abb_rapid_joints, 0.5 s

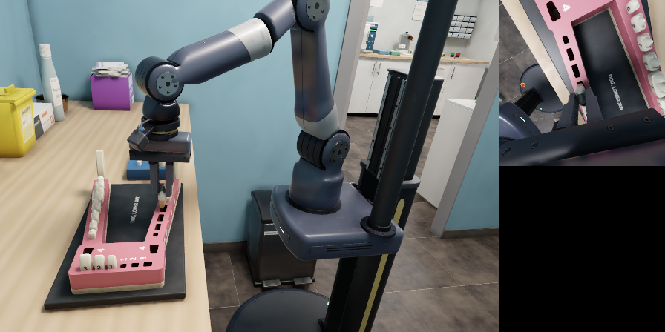R joints -22 28 81 0 70 120, 480 172 102, 0 0 -100, 99 -14 0, 15. Torso joints 500. Base. Camera 457 803 453, -22 -88 -42, -98 20 8
MoveAbsJ [-22.4,28.2,81.4,-0.3,70.3,120.2], vmax, fine, tool0;
g_MoveTo 14.5;
Set_torso [500.3];
Set_base [0.0,0.0,0.0];

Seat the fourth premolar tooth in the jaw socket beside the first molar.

MoveAbsJ [-22.2,28.3,82.0,-0.3,69.5,120.1], vmax, fine, tool0;
g_MoveTo 0.5;
Set_base [-0.1,0.0,0.0];
